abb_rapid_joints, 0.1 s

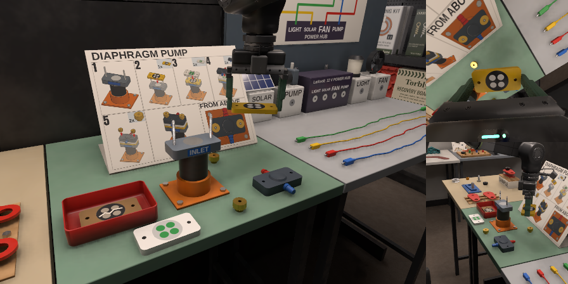R joints -56 40 65 0 75 40, 437 440 157, 0 0 -100, 26 -96 0, 103. Torso joints 430. Camera -204 329 340, 87 29 -40, 32 -95 1
MoveAbsJ [-55.8,40.0,64.8,0.2,75.0,40.5], vmax, fine, tool0;
g_MoveTo 102.8;
Set_torso [430.2];

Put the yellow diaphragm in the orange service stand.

MoveAbsJ [-59.7,37.8,63.7,0.2,78.4,38.9], vmax, fine, tool0;
g_MoveTo 93.0;
